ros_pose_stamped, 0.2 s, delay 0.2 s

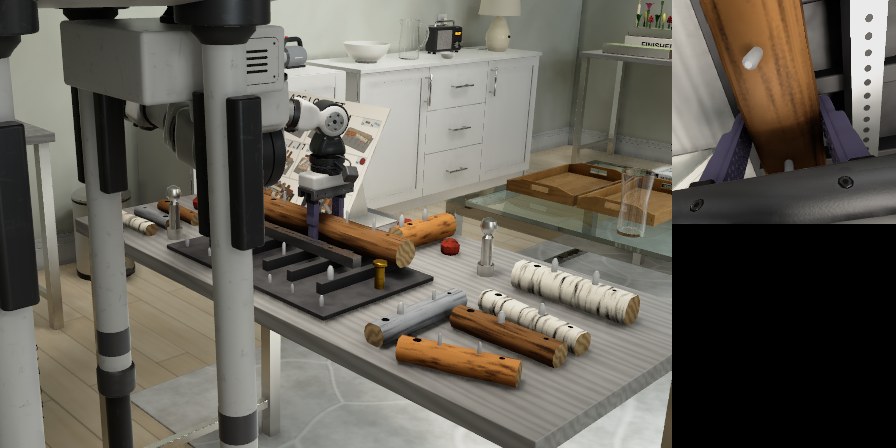R 639 258 55, -1 0 -100, -100 -5 1, 55. Base. Camera -425 -903 565, 65 69 -30, 73 -68 2
pose: {position: {x: 0.6393, y: 0.2584, z: 0.0550}, orientation: {x: 0.724, y: -0.690, z: -0.004, w: 0.004}}
gripper: {position: 0.0547}
base: {forward: 0.0000, left: 0.0000, turn_left: 0.000}

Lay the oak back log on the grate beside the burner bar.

pose: {position: {x: 0.6393, y: 0.2584, z: 0.0549}, orientation: {x: 0.723, y: -0.690, z: -0.003, w: 0.001}}
gripper: {position: 0.0697}
base: {forward: -0.0002, left: 0.0002, turn_left: 0.000}
